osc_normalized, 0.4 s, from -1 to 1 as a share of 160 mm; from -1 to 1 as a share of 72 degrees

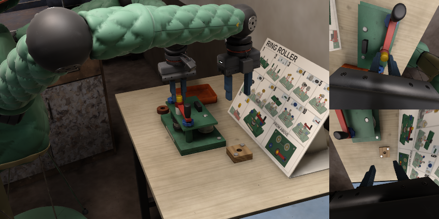R 723 -489 211, -1 1 -100, 99 12 0, 50. L 606 -302 143, 0 0 -100, -100 4 0, 21. Camera 255 -1399 700, 23 86 -46, 95 -30 -8

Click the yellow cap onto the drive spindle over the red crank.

[0.001, 0.001, 0.000, 0.000, 0.000, 0.000, 0.09, -0.001, 0.001, -0.005, 0.002, 0.000, 0.000, 0.29]
